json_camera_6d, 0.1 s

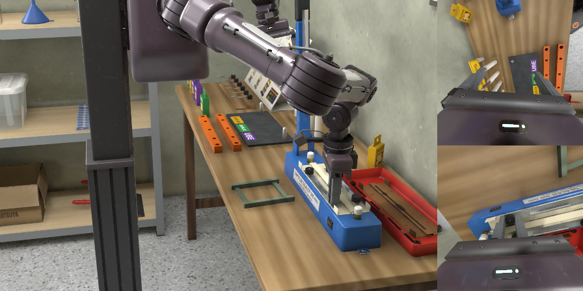R 273 121 1381, 1 92 38, -1 -38 92, 21. L 177 -259 1782, 22 93 31, -97 18 15, 110. Base. Camera 726, -1 -92 -38
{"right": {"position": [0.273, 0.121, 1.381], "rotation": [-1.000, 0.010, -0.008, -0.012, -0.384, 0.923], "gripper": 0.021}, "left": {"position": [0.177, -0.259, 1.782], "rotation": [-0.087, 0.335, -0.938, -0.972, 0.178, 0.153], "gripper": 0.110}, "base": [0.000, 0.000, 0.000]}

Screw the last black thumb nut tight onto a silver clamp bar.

{"right": {"position": [0.272, 0.121, 1.381], "rotation": [-0.999, -0.007, 0.032, 0.033, -0.384, 0.923], "gripper": 0.036}, "left": {"position": [0.177, -0.259, 1.781], "rotation": [-0.087, 0.335, -0.938, -0.972, 0.178, 0.153], "gripper": 0.110}, "base": [0.000, 0.000, 0.000]}
